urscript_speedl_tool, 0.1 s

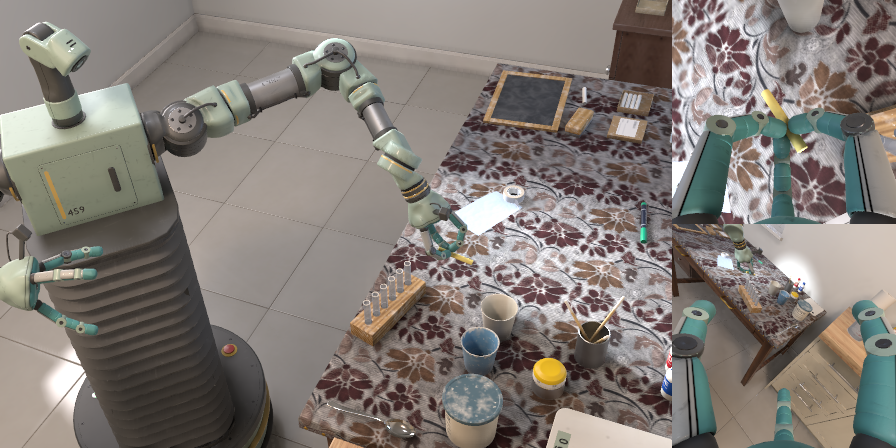R -503 956 957, 95 26 14, 14 4 -99, 142, tips 0 -82 147, 71 41 147, -71 41 147. L 155 1217 1255, 44 83 -35, -55 -6 -83, 5, tips 0 14 133, 6 -3 131, -9 -8 133. Camera 1301, -5 66 75, 100 8 0

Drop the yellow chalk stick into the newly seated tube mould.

speedl(in_tool([0.000, 0.000, 0.000, 0.00, 0.00, 0.00]), a=5) # right
rq_move(0) # right
set_thumb([0.000, 0.000, 0.000]) # right
set_index([0.000, 0.000, 0.000]) # right
set_middle([0.000, 0.000, 0.000]) # right
speedl(in_tool([-0.002, 0.085, -0.053, -0.23, -0.11, -0.69]), a=5) # left
rq_move(255) # left
set_thumb([0.000, 0.000, 0.000]) # left
set_index([0.000, 0.000, 0.000]) # left
set_middle([0.000, 0.000, 0.000]) # left
